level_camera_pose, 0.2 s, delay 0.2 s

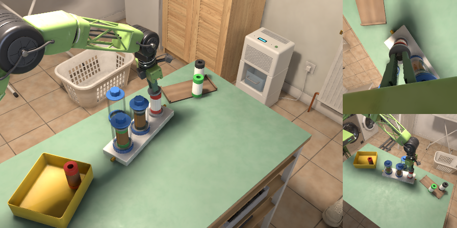R -42 895 1065, 16 98 11, 56 0 -83, 14. Base. Camera 1054, 2 69 72, 100 -3 0
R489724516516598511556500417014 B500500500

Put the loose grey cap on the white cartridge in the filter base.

R491725517509599506556500417000
